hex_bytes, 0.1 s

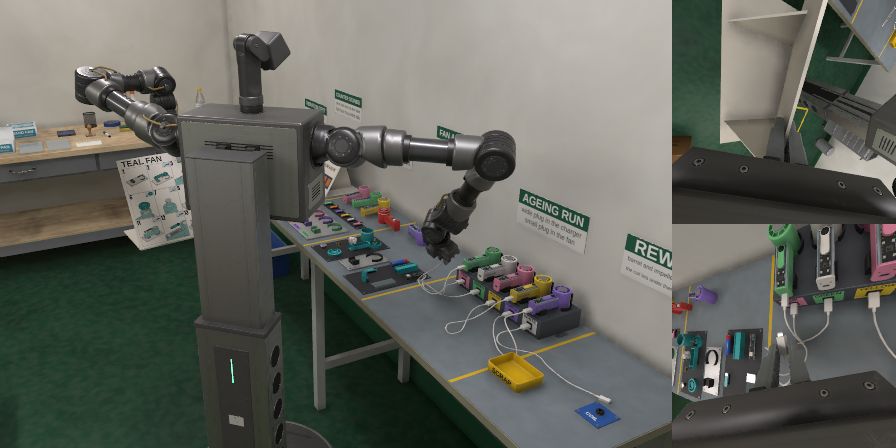R 336 832 1734, 25 79 56, 62 32 -72, 14. L -541 586 2014, 28 86 -42, 48 -50 -72, 3. Base. Camera 1782, 0 38 92, 100 1 0

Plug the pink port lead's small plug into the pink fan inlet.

88294A7DC808844872FFF800800800800800800FF1800800800
